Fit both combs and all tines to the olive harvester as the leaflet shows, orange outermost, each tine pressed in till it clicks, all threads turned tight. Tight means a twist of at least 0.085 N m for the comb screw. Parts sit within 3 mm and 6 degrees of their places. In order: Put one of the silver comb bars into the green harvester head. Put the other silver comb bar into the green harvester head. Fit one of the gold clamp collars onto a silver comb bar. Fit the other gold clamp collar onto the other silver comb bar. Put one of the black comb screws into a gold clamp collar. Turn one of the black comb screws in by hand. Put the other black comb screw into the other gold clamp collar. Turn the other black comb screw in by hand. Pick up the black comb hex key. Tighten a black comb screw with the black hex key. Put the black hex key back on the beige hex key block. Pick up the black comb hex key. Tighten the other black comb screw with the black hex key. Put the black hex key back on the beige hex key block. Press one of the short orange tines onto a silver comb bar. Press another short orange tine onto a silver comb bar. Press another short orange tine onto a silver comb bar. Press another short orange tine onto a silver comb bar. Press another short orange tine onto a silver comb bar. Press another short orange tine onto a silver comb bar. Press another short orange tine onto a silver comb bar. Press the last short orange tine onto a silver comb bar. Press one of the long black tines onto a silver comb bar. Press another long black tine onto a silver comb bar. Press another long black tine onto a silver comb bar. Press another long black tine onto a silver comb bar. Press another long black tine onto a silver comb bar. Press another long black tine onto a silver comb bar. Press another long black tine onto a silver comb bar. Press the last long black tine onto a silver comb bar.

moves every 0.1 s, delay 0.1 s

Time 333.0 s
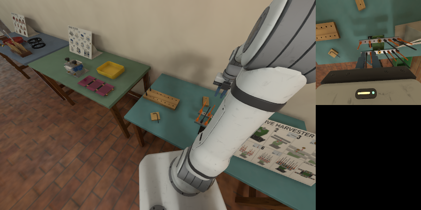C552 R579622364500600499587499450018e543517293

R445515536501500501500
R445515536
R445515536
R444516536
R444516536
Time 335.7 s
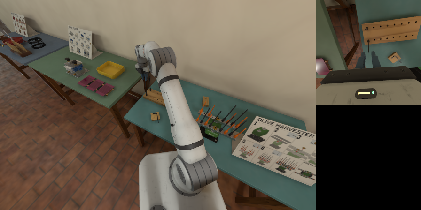C552 R473650432500600500587500450018e503561350

R501519500
R501524500
R500519500
R500511499
hold
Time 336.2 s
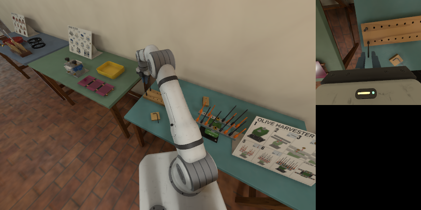C552 R473659432500600500587500450018e503564352

hold
hold
R501499500500499500482
hold
hold
hold
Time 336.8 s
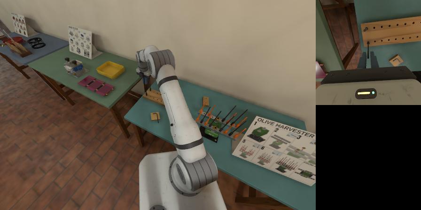C552 R473659432500600500587500451004e503564352

hold
hold
R500498500
R500486499
R502471498
R514458491
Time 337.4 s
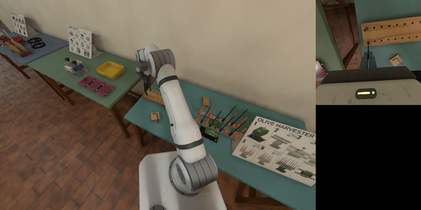C552 R474654432500600500587500451003e503562350

R527453483
R541458474
R548465468
R552471466
R552472466
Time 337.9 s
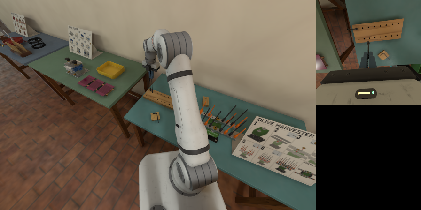C552 R493635420500600500587501451003e515541336

R552472465
R553472465
R553472466
R553472466
R552472466
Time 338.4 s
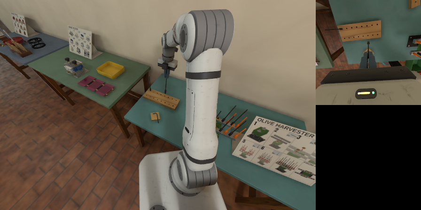C552 R519621402499600500587501451003e528525317

R553472466
R553472466
R553472466
R553472466
R553472466
